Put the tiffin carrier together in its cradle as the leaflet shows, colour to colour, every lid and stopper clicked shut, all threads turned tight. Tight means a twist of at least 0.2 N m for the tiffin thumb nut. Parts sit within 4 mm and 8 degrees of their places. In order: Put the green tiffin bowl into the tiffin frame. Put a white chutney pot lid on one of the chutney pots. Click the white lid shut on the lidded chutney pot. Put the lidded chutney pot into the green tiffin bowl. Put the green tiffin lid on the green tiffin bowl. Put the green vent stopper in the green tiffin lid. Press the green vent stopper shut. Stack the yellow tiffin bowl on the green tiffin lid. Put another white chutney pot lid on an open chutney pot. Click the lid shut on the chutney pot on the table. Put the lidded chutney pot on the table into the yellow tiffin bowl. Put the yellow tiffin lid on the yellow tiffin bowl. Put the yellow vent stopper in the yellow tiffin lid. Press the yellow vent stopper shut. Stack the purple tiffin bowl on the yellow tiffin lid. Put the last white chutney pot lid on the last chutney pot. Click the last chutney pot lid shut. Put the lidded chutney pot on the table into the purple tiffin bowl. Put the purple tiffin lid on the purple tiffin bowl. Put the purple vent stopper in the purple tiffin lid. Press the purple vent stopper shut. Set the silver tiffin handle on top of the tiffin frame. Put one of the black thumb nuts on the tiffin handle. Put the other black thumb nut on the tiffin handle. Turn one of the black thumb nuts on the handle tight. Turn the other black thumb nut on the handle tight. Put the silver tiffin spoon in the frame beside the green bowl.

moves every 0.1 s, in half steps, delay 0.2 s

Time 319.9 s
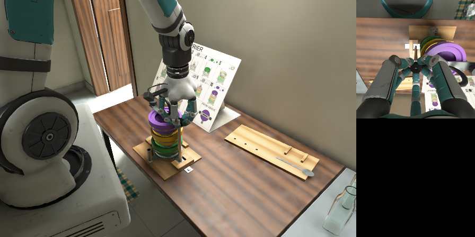C535 R497610405500600500527500596023t500480647i520493647m512516647r490516647l483495647e458470351

R500500497500520500500m491487491r509487491l514504491
R500498497500544500500t500511494i483506491m490486491r509485491l515504491
R500498497500558500500t500513493i482508489m489485489r509484489l517504490
R498498499500562500500t500514492i480510488m487484488r509481488l519503489
R498498499500560500500i481512488m485486488r508481488l520500489
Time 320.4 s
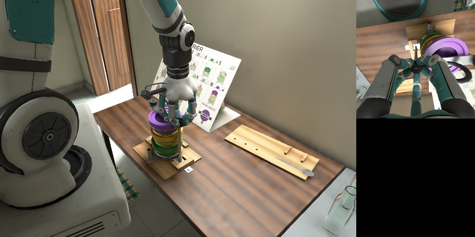C535 R497610405500600500557500582021t500481646i518490646m514513646r493516646l483499645e459470352

R500496497501558498500i482513488m484488489r507480488l521498489
R500496497501540498500i483515489m483489489r505480489l521496489
R498496499500518500500t500514493i484517489m481491489r502479489l521494489
hold
Ri486519489m479492489r500477489l521492489
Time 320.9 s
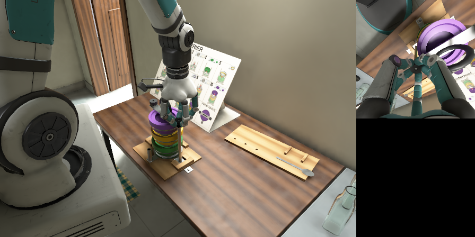C535 R497610405500600499581500558020t500482646i515488645m516511645r496517645l483500645e459470352

Rm478492489l521491489
Ri486520489m478493489r499476489l522490489
Rt500512493i488517490m482493490r500479490l519494490
R501498498501488498500t500505498i494505497m493496497r502492497l508499497
R500498497501470498500t500500499i499498500m502499500r502501500l500503500
